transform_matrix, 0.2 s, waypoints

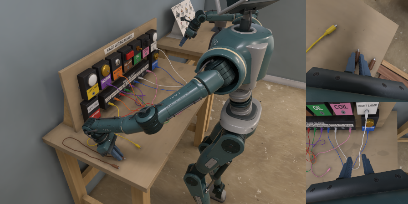R 441 -362 279, 49 13 -86, 26 -96 1, 28. L 393 445 22, -51 -18 -84, -34 94 1, 12. Base. Camera -104 1018 882, 39 -71 -59, -88 -48 -1
right matrix: 0.834 0.262 0.486 0.441 0.230 -0.965 0.126 -0.362 0.502 0.007 -0.865 0.279; gripper: 0.028
left matrix: -0.792 -0.340 -0.508 0.393 -0.289 0.940 -0.179 0.445 0.538 0.005 -0.843 0.022; gripper: 0.012
base: 0.000 0.000 0.000

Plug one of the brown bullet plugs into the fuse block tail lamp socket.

right matrix: 0.833 0.262 0.487 0.441 0.230 -0.965 0.126 -0.362 0.503 0.007 -0.864 0.280
left matrix: -0.765 -0.416 -0.491 0.391 -0.353 0.910 -0.219 0.440 0.538 0.006 -0.843 0.049; gripper: 0.000
